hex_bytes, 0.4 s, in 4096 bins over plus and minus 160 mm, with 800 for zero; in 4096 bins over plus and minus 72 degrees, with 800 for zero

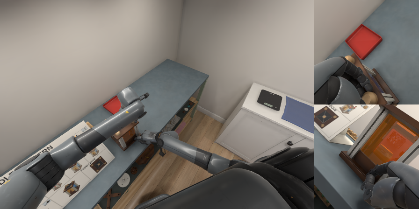R -85 796 358, -32 94 12, -87 -34 35, 0, tips 35 77 94, 30 110 121, 6 40 65, -13 37 60. L -136 599 406, 21 95 -22, 66 -31 -68, 23, tips 17 -26 124, 25 -66 124, 6 -67 124, -13 -40 67. Base. Camera 801, 0 76 65, 100 0 0

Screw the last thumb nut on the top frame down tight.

800800800800800800FFF8008008008008008008008008008008008007FB80480E808740A5DD138027EC8008077D980580081B802800800800800800800
